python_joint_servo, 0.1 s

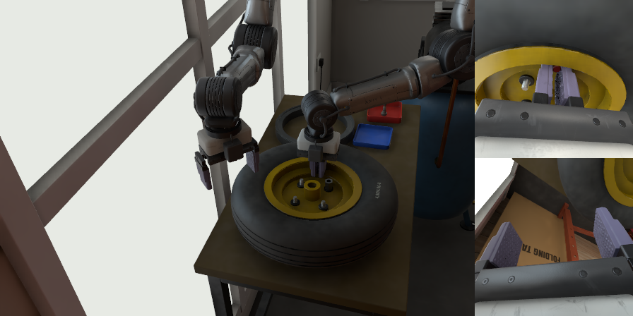R joints 21 4 -7 83 6 -103 -38, 522 -220 265, 0 0 -100, -70 71 0, 94. L joints 15 -1 -69 72 14 -79 66, 282 -85 110, -1 0 -100, 0 100 0, 7. Torso joints 657. Camera 1198 94 837, -74 -32 -59, -33 94 -10
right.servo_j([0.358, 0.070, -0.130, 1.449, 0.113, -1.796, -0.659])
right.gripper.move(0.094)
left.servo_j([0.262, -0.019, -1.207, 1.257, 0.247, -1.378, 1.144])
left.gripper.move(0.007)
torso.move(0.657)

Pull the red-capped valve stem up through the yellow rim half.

left.servo_j([0.262, -0.016, -1.206, 1.272, 0.248, -1.389, 1.145])
left.gripper.move(0.000)
